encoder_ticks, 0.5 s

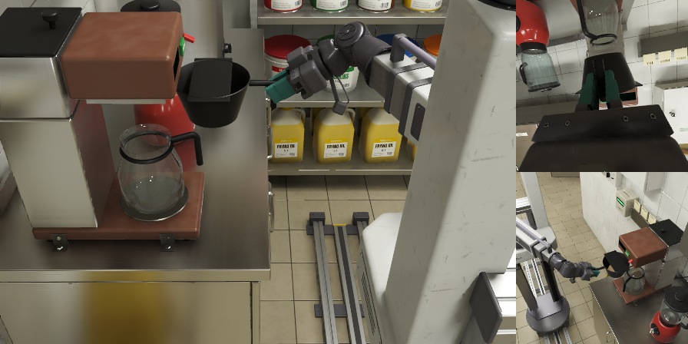R joints -22 38 46 54 -71 103, 500 334 338, 1 83 -55, -100 1 0, 14. Torso joints 869. Camera -486 386 930, 77 -1 -63, -2 -100 0
1797,38,46,2666,1238,3221,14,869

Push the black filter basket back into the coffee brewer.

1754,45,53,2657,1273,3249,0,869
